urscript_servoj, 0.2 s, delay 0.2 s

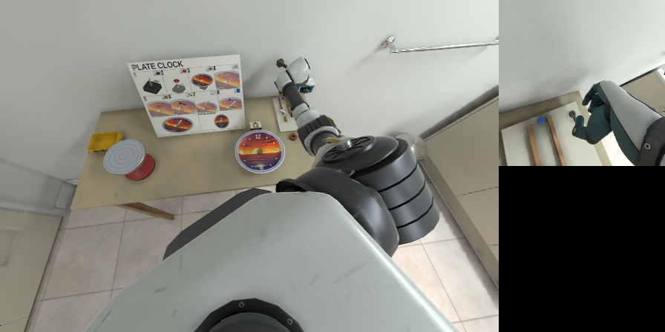R joints 28 35 54 -3 -69 66, 463 -640 884, 0 0 -100, 21 -98 0, 13, tips 17 27 106, 17 67 108, 6 43 74, -10 40 66, -22 39 60. Torso joints 424. Base. Head -35 65. Camera 43 -41 1505, 34 -24 -91, -57 -82 0
servoj([0.4892, 0.6082, 0.9344, -0.0554, -1.2001, 1.1458])
rq_move(222)
set_thumb([0.017, 0.027, 0.106])
set_index([0.017, 0.067, 0.108])
set_middle([0.006, 0.043, 0.074])
set_ring([-0.010, 0.040, 0.066])
set_little([-0.022, 0.039, 0.060])
set_torso([0.424])
set_base([0.000, 0.000, 0.0000])
set_head([-0.6104, 1.1329])

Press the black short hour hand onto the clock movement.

servoj([0.5148, 0.5766, 0.8121, -0.0968, -1.1000, 1.1647])
set_thumb([0.017, 0.028, 0.106])
set_index([0.018, 0.067, 0.107])
set_middle([0.006, 0.043, 0.075])
set_little([-0.021, 0.039, 0.060])
set_base([0.000, 0.000, 0.0002])
set_head([-0.6075, 1.1314])
